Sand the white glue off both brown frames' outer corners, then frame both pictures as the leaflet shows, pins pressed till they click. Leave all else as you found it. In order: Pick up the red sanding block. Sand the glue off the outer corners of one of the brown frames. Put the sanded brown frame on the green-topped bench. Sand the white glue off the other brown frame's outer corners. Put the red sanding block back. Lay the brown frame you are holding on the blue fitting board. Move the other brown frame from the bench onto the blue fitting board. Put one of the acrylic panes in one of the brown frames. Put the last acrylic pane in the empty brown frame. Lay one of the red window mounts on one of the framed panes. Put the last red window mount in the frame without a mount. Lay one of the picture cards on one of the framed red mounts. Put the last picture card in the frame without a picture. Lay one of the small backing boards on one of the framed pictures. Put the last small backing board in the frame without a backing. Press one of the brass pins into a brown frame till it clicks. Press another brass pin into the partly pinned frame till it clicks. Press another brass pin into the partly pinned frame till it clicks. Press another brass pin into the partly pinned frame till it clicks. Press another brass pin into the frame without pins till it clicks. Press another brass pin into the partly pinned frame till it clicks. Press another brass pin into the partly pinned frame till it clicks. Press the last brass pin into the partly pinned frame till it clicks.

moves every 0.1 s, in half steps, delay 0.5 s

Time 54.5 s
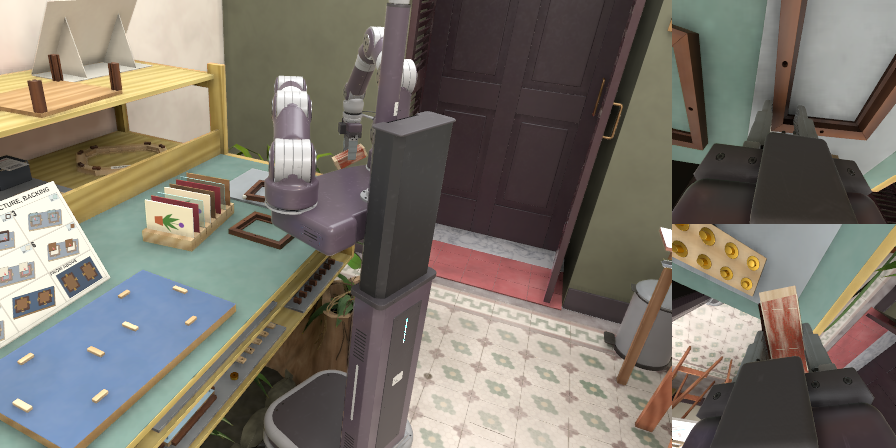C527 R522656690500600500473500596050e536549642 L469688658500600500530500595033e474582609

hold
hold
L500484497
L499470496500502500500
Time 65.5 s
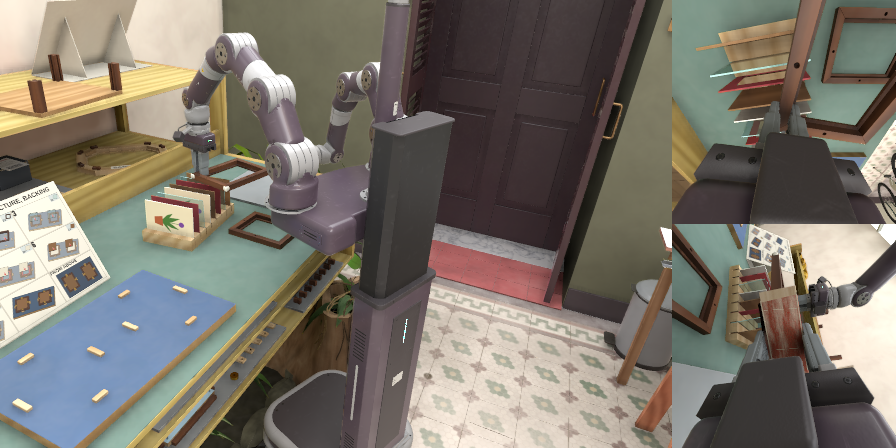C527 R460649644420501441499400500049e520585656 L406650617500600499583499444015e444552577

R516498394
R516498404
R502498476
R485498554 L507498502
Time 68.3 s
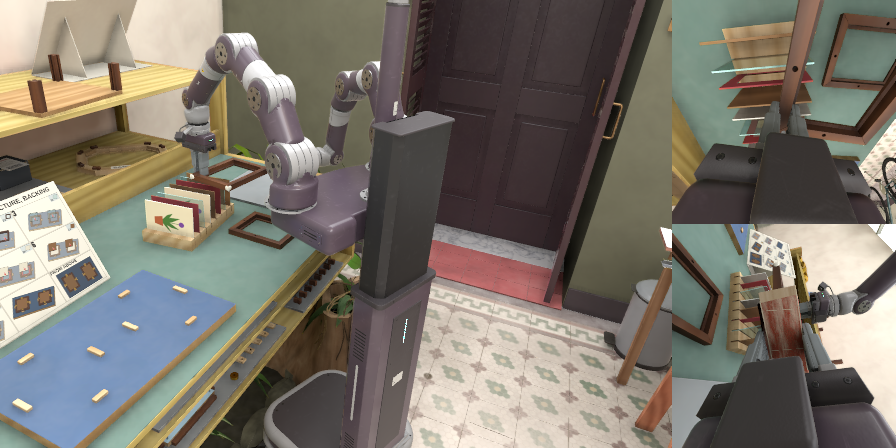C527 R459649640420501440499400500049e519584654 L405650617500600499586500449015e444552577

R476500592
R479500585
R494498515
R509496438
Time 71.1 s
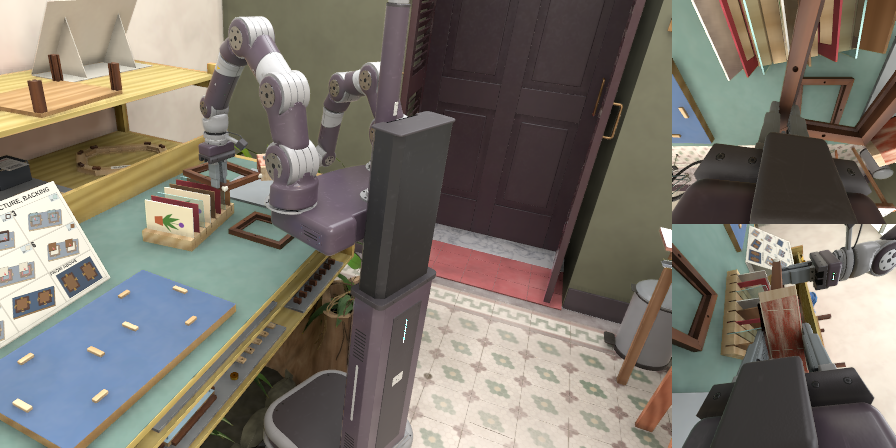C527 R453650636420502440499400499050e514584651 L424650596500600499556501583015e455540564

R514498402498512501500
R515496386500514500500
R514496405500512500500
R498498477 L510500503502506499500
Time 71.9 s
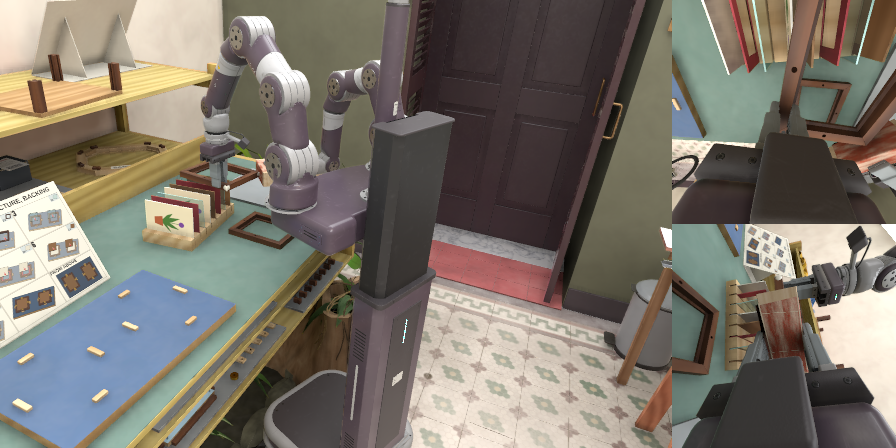C527 R455649621415501447499400500050e513581643 L424649597500600499550501586015e455540564

R509498438
R515496399
R512496406501502502500
R498498477
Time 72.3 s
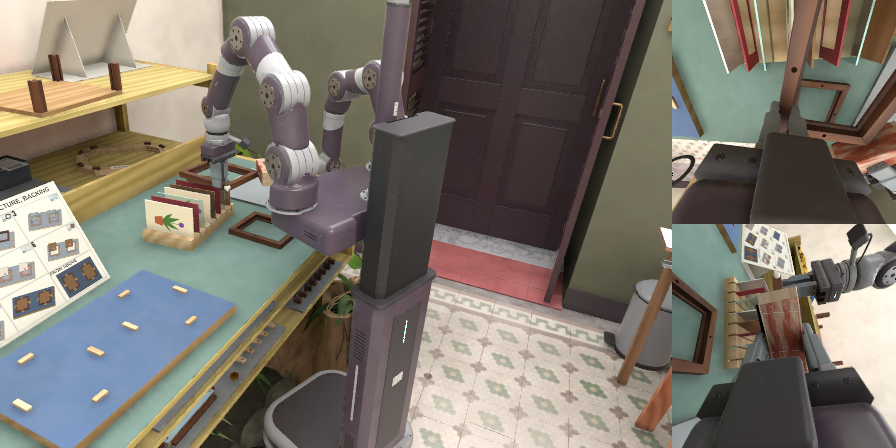C527 R454649626415500447499400501049e513582646 L424650597500600499550501587015e455540565

R484500552
R478500594
R480498584
R495496514
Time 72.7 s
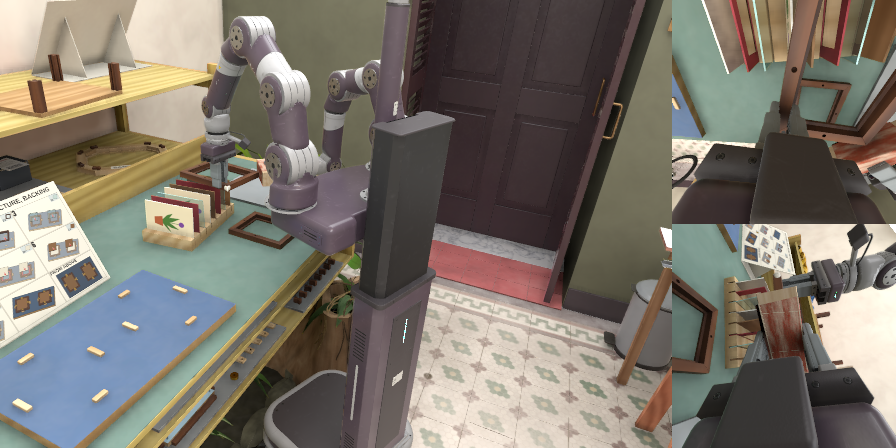C527 R455649621414501449499400501049e513581643 L424649597500600498550502587015e455540564

R509496438
R516496401
R514498408
R498498477
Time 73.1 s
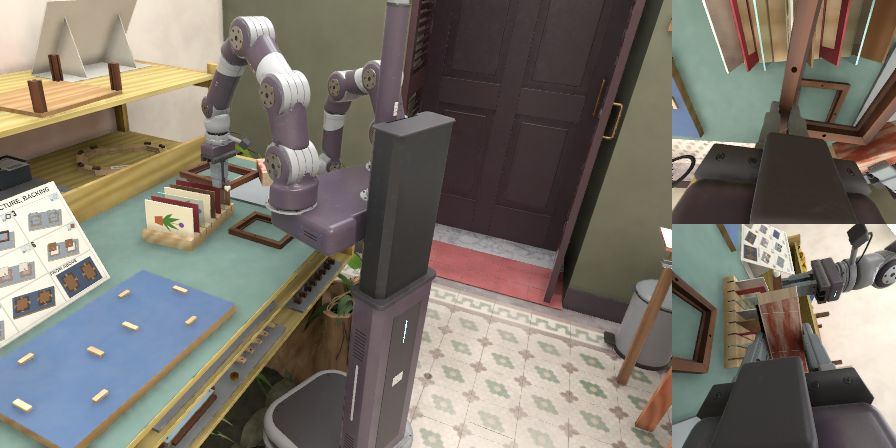C527 R454650627415500448500400501049e514583646 L424650597500600499550501587015e455540565

R484498549
R478498591
R482498586
R495498516
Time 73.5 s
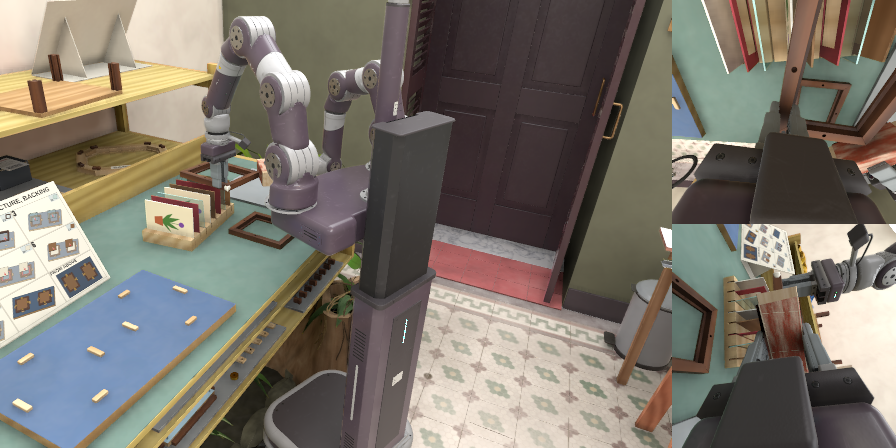C527 R455649621414500449499400500049e513581643 L424649597500600499550501587015e455540564

R509498438
R516496401
R512496406
R499498476
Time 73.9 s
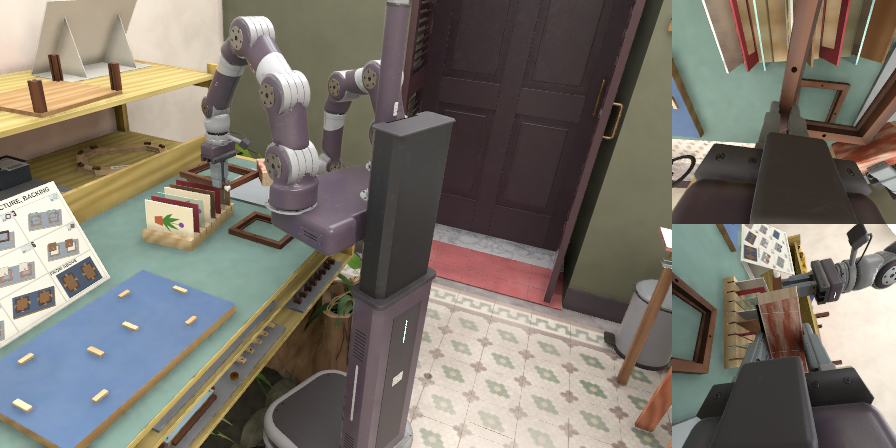C527 R454649626415500448500400501049e514582645 L424650597500600499550501587015e455540565

R485500551
R476500592 L506498505
R480498587
R495496514
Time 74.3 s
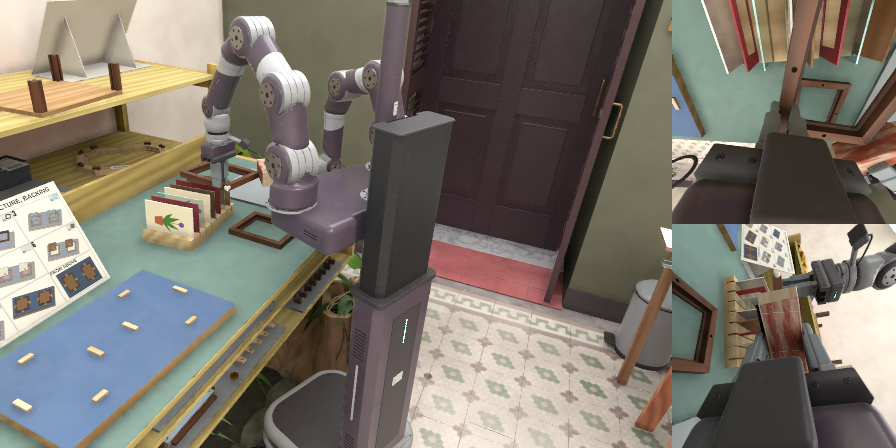C527 R456649621414500449499400500049e513581643 L424650597500600499550501586015e455540564

R511496437
R516496401
R514498408
R498498477
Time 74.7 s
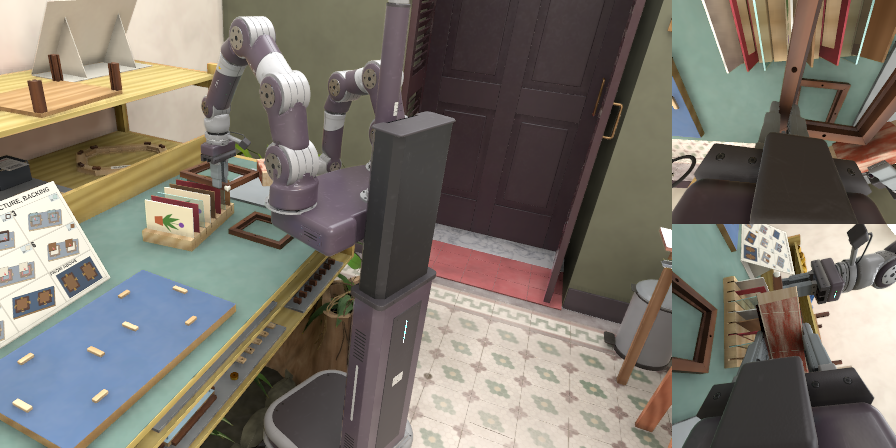C527 R454650627415500448500400501049e514583646 L424650597500600499550501587015e455540565

R484498552
R476498592
R481498592
R487498557
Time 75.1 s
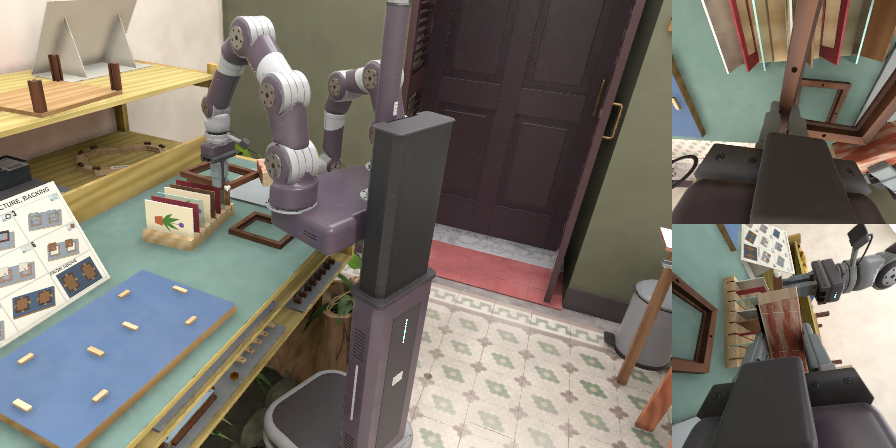C527 R456649621414500449499400500049e513581643 L424649597500600499550501586015e455540564

hold
hold
hold
R511498502 L511498502502488499500
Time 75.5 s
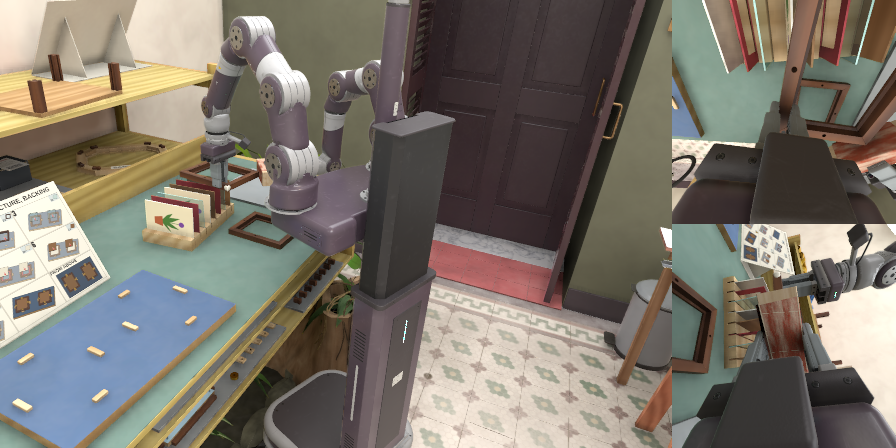C527 R454649626415500448500400501049e514582645 L424649597500600499550501587015e455540565

R521498505 L522498503500472500500
R520498503500500500500 L536496508501448502500
L548496511501428502500
L552498519500416500500
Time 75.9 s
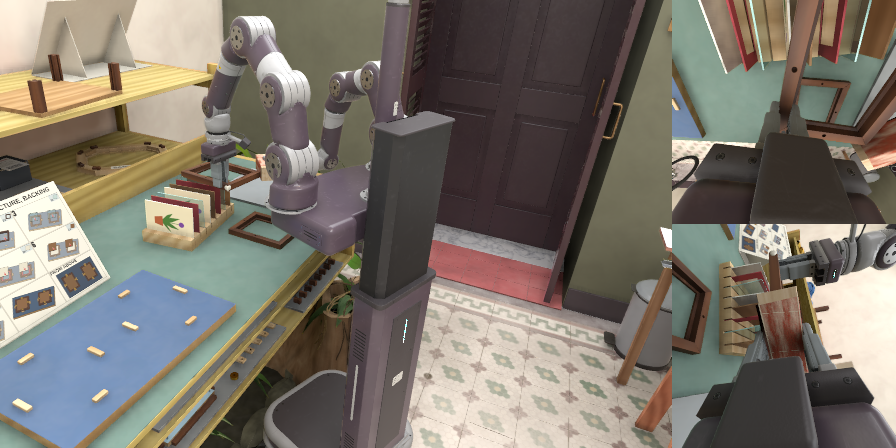C527 R452649634415500448500400501049e514583649 L425649597500600499552501586015e455540564

R500498497 L551498529500410500500
L544498539502410499500
R500498497 L538498544502410499500
L530498547500412500500
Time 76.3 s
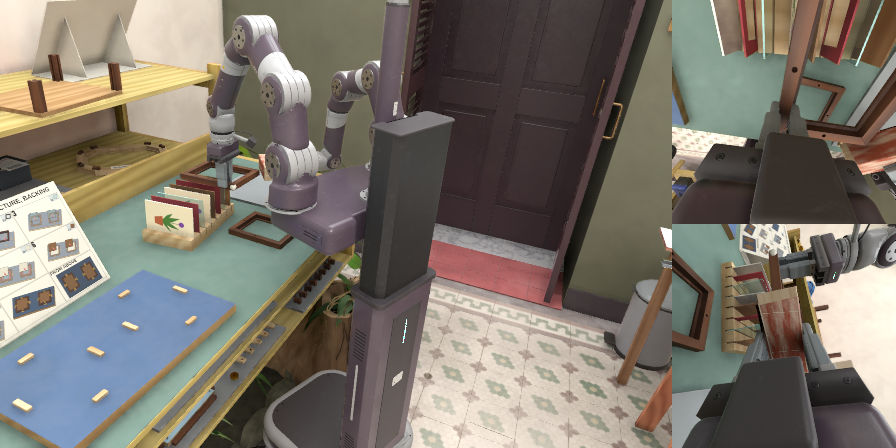C527 R455649635414500449499400500049e516583649 L429649598500600499531501595015e458539564

R499498496 L522498546501420502500
R491498494 L513498538501438502500
R485498494 L508498524500460500500
R489498496 L503498510501480502500
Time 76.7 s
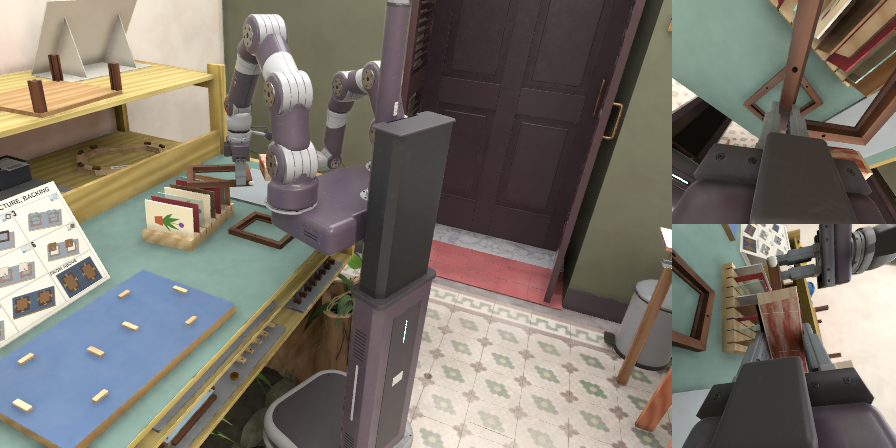C527 R455649634414500448499400500049e516583649 L439649605500600499467501594015e463539567

hold
hold
L500498497500500500500
R500498497
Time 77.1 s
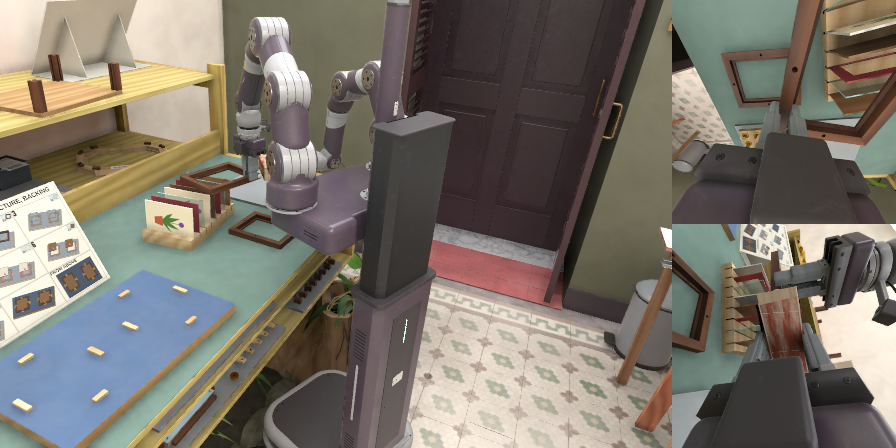C527 R454649634414500448499400501049e515583649 L444649614501600499420501560015e464541573

hold
R501498492
R507498455500506500500
R511498417502514499500
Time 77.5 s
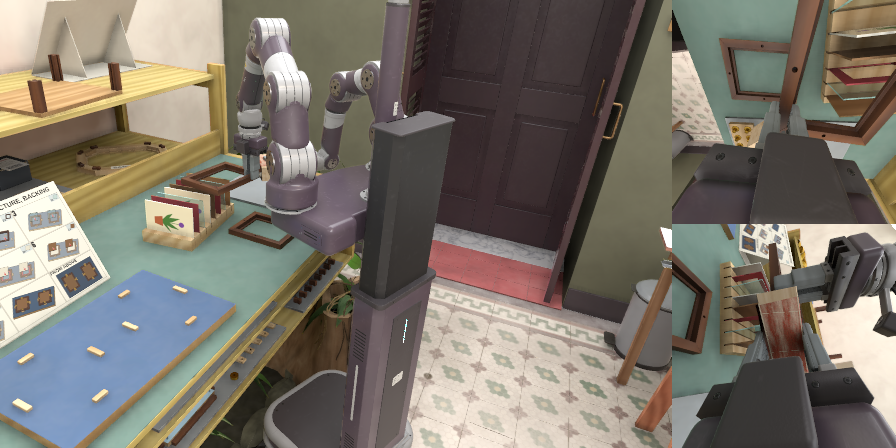C527 R453649634414500448499400500049e515583648 L445649616501600500415501552015e464542574

R513496400502516499500
R510498410502514499500 L507496500
R497498480500508500500
R484500552
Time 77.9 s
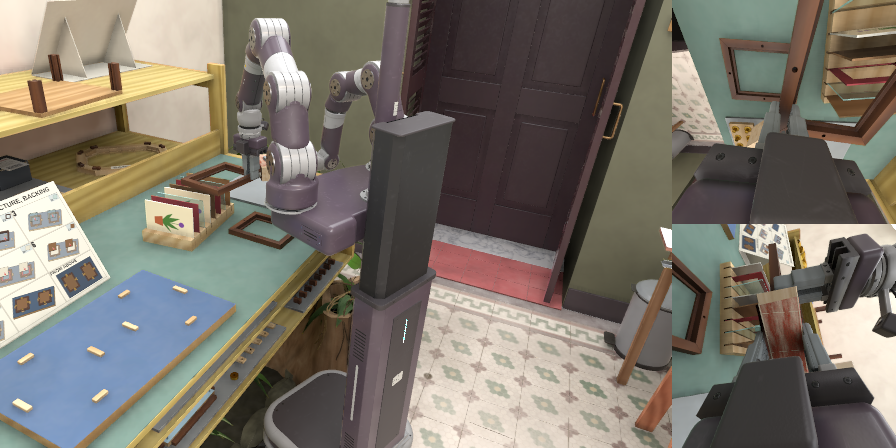C527 R453649633414500448499400500049e514583648 L444650616501600500415501552015e464542574

R475498593
R477498587
R492496519
R506496441
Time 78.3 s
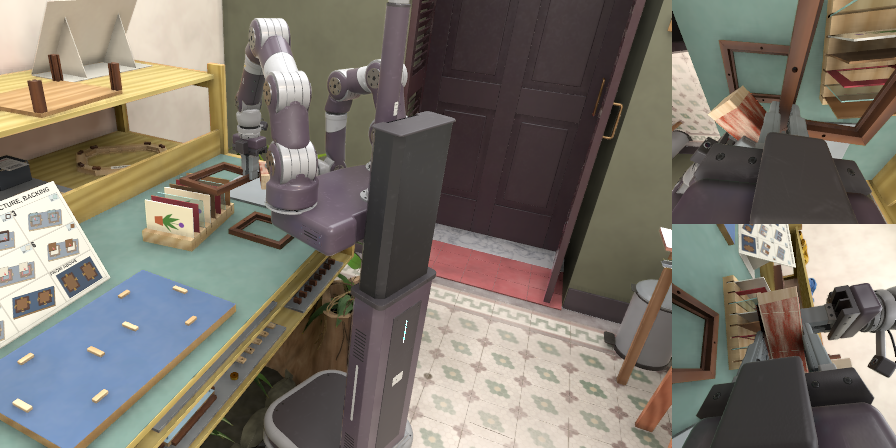C527 R456649616409502459498400500049e513580637 L444649615500600500414500552015e464542574

R513496400
R512498409
R499498478
R485498554
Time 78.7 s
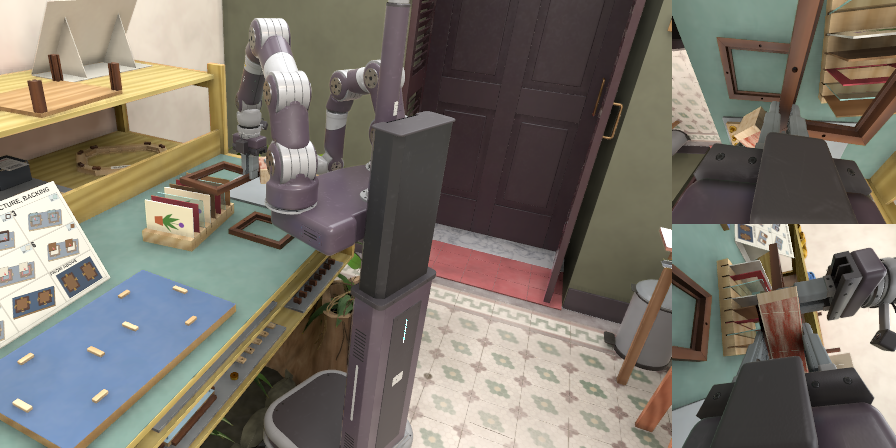C527 R454650630410501457498400501049e515581645 L444649617500600500414500551015e464542574

R476498595
R477498587
R492498516
R506496441
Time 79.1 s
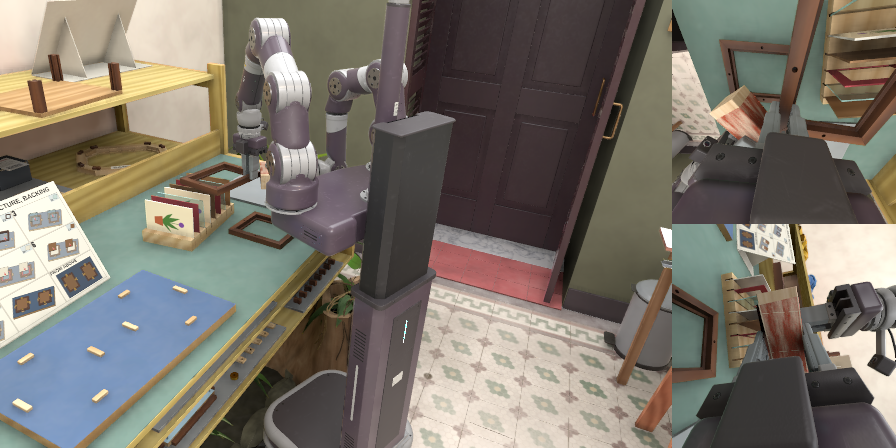C527 R457649616408502460498400500049e513580637 L444649615500600500414500552015e464542574

R513496400
R512498406
R499498478
R483498555
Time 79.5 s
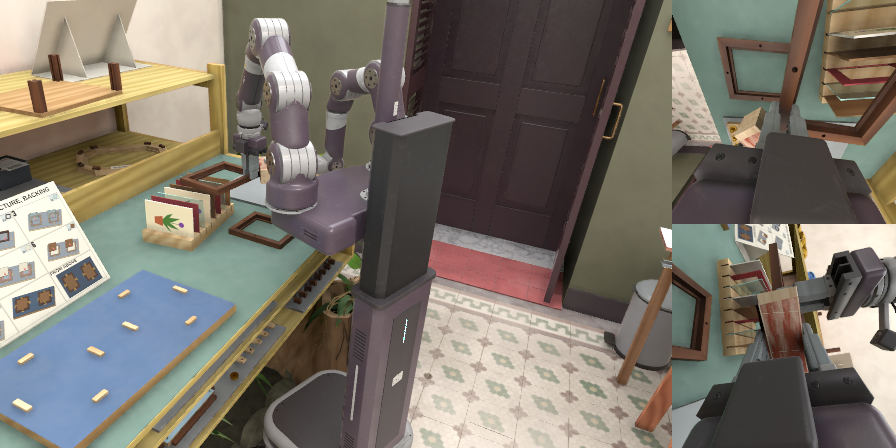C527 R454650631410501457498400501049e515581645 L444649617500600500414500551015e464542574

R478498594
R479498585
R492498516
R506496441
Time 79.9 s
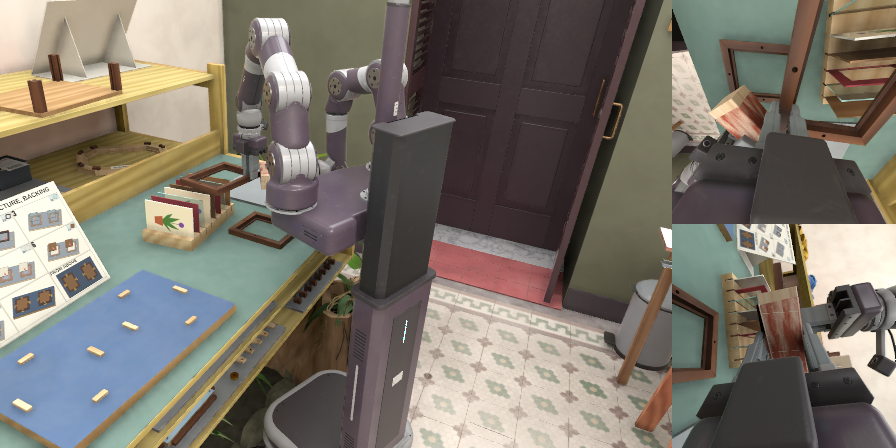C527 R457649616408502460498400500049e513580637 L444649615500600500415501552015e464542574

R513496400
R514498408
R499498478
R483498555
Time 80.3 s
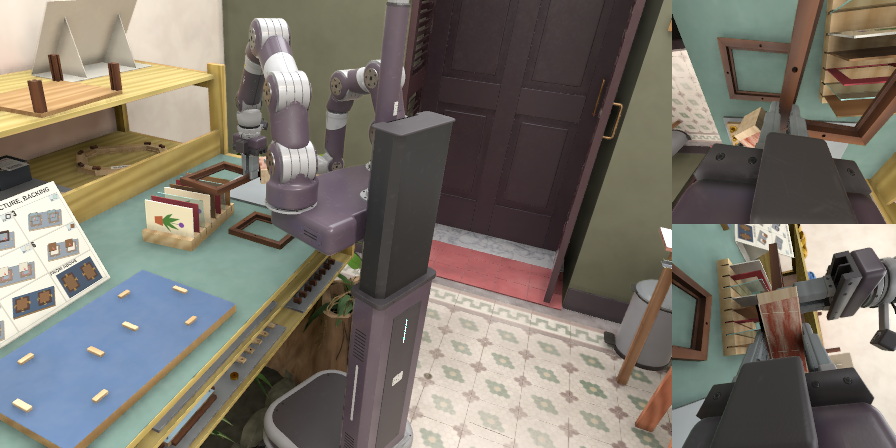C527 R454650630410501457498400501049e515581645 L444649617500600500414500551015e464542574

R476498595
R478498588
R492498516
R506496441
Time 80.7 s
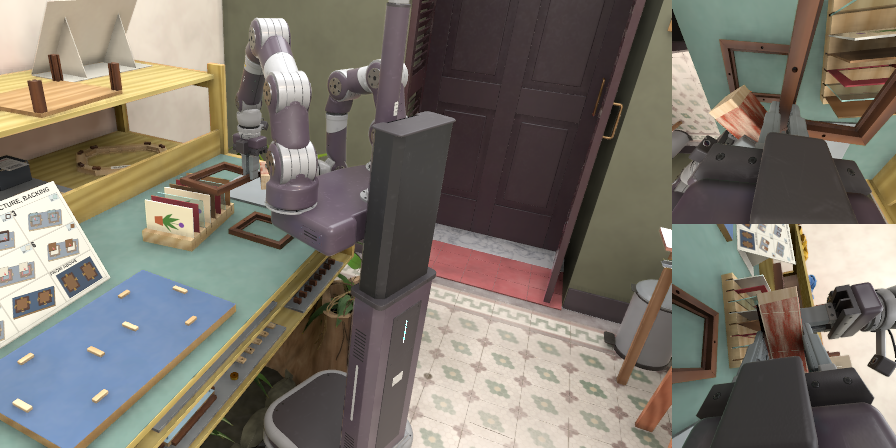C527 R457649616408502460498400500049e513580637 L444649615500600500415501552015e464542574

R513496400
R514498402
R508498437
hold
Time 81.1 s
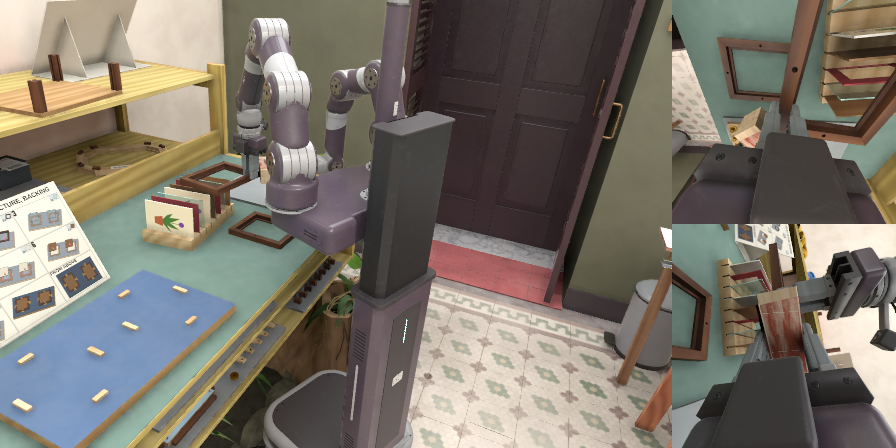C527 R454650631410501457498400501049e515581645 L444649617500600500414500551015e464542574

hold
hold
R513498498
R528498501 L504498495
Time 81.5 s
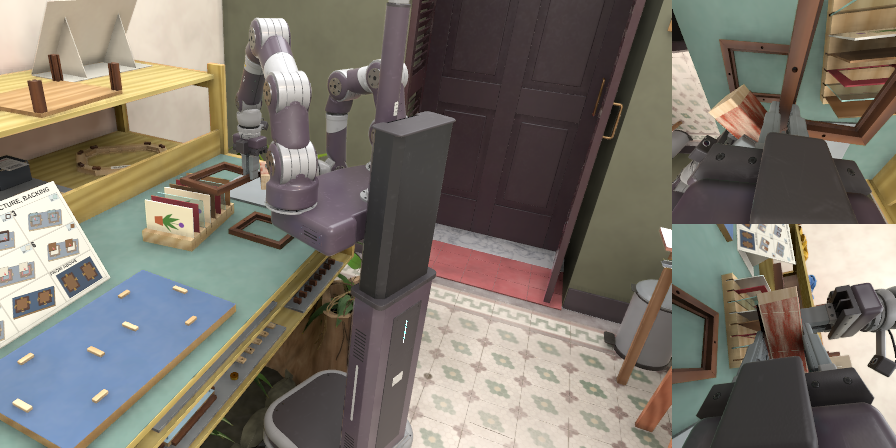C527 R457649615408502460498400500049e513580637 L444649616500600500415501552015e464542574

R548498507 L491496484501498502500
R557498513502500499500e533498538 L476496468501494502500e497498492
R531506522505506494500e520492530 L456496441498492501500e493498490
R495516536508514487500 L438496419498488501500
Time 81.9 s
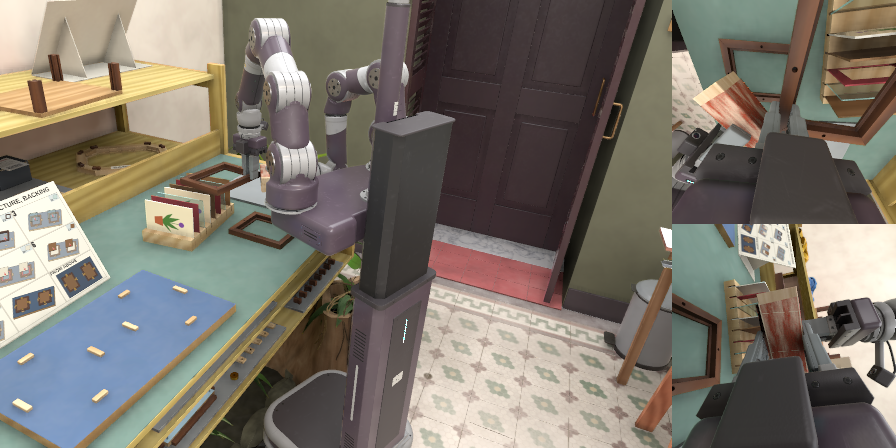C527 R457650613408502460498400500049e512580635 L444649616501600500415501552015e464542574

R469528563515524476500 L427498405500486500500
R458536588521534467500 L422498398498484501500
R457538609523544463500 L421496397500482503500
R462536623520550463500 L423498400498482504500
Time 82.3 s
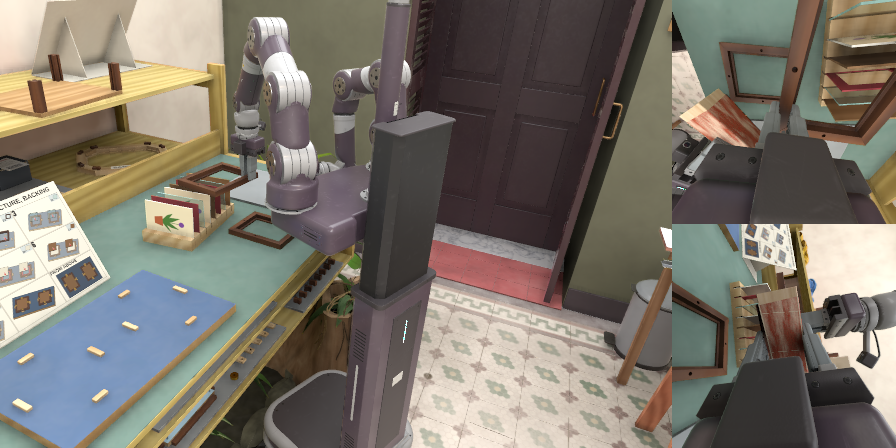C527 R466649615409503459498400499049e518580641 L442649613501600500414501551015e463541572

R468530631515554464500 L423498400497482502500
R475522631509556466500 L423498403497482502500
R479518630502558469500 L424500404498484501500
R483514625497560472500 L430500410498488501500
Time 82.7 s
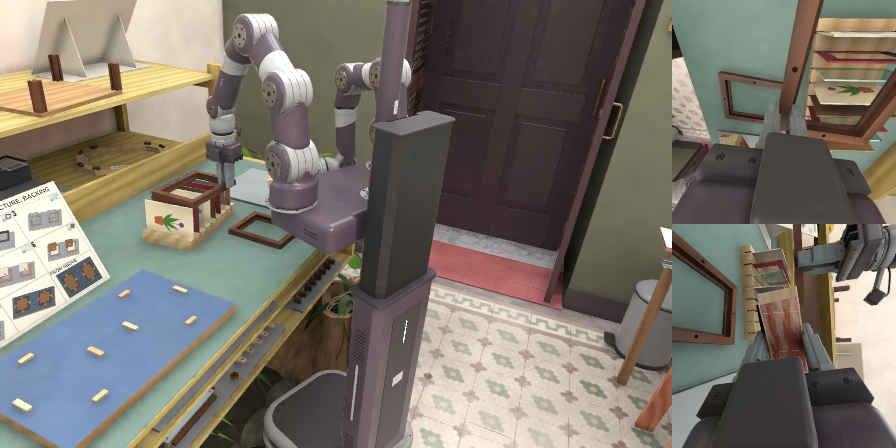C527 R461656628405521476481402491049e518575641 L427649594502600501409501542015e457539562

R487514614489560476500 L448500429497490502500
R489512603480560480500 L465498453498494504500
R488512588469556485500 L485498476
R484512579463552490500
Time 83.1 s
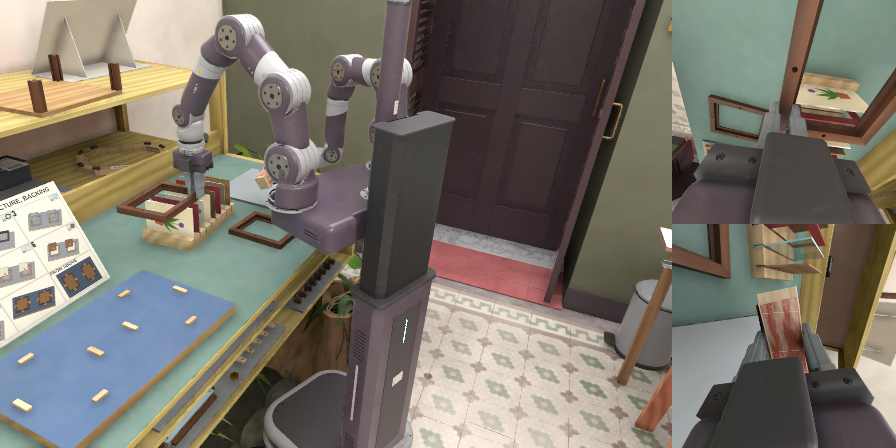C527 R454663656412546514452412493049e515569638 L410649573501600501404501529015e449539552

R477512569458550494500
R470510560452548496500
R469508555453546497500
R473506550459544495500
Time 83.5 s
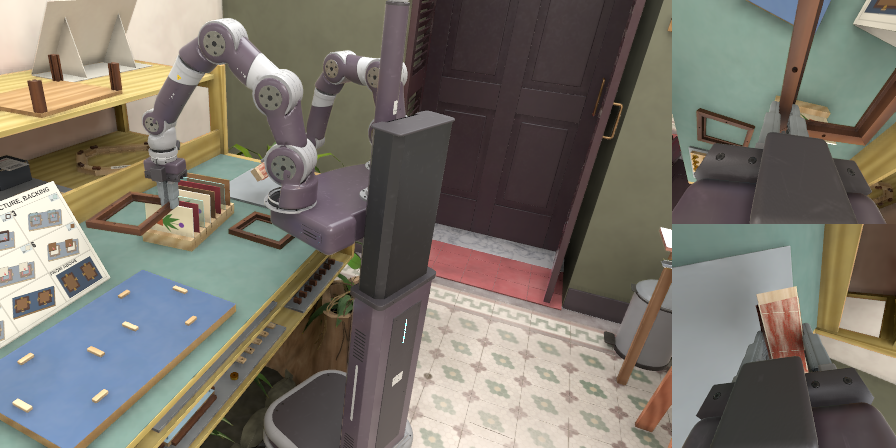C527 R450667681435564542440423524049e509567638 L398650557501600501402501522015e442541546

R470504547460546493500
R469504545460546493500
R470510537464540495500
R474520529469532495500
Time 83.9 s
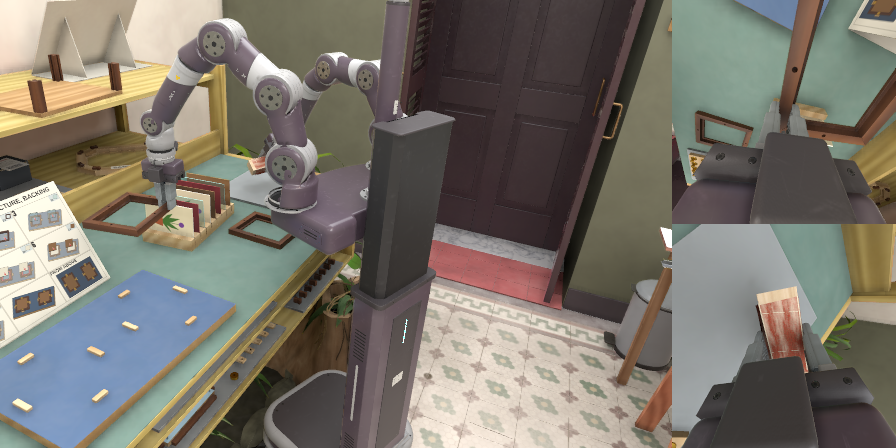C527 R444671696456581539453442566049e503570644 L398650556500600500402500522015e442541545

R485534516482520496500
R495546506492510499500
R500542500
R502528499
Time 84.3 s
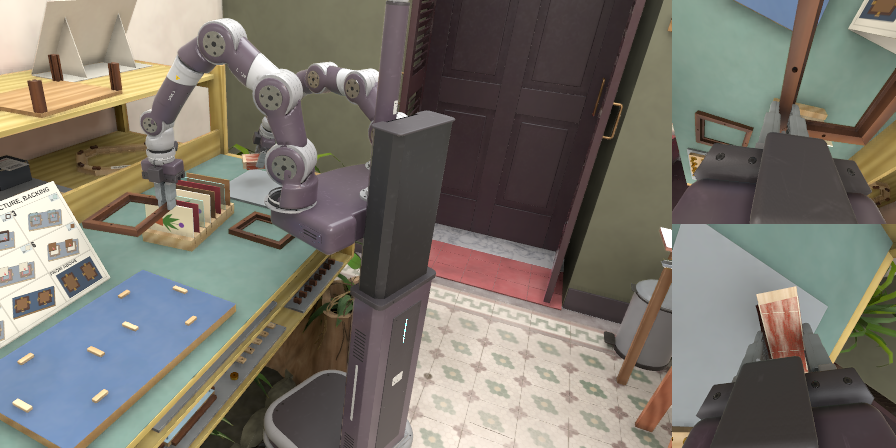C527 R437672707472593524478469593049e496581653 L398650556501600500402500522015e442541545

R503512498
Re497498502 Le498504501
hold
hold
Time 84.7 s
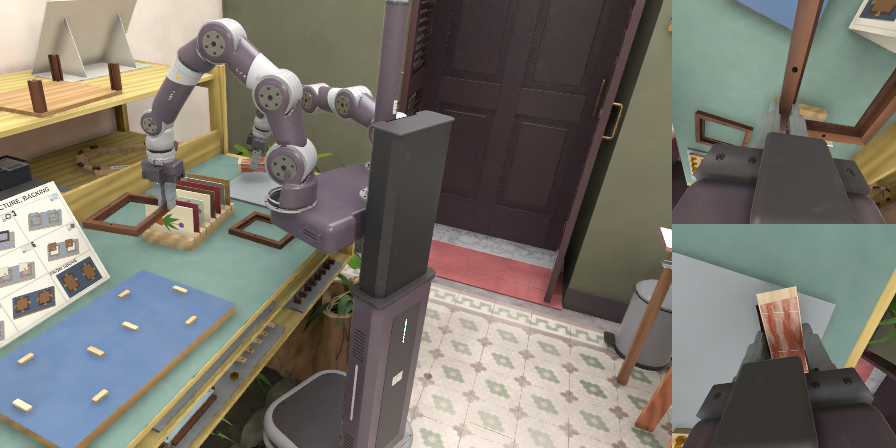C527 R432680711478597513494485599049e491598658 L398650557501600500402501522015e442541545

hold
hold
R504498499 L503496500
R506498501
